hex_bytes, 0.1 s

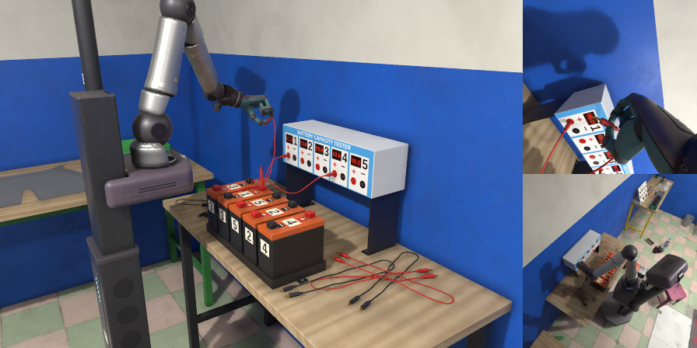R 23 315 1544, 60 76 -24, 69 -34 64, 0, tips 18 37 105, 19 56 108, 6 45 63, -10 43 56, -22 42 51. Base. Camera 1502, -1 32 95, 100 2 0

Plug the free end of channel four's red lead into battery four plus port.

74B79982D7A27D776FFFF800800800800800800800800800800800800800800800800800800
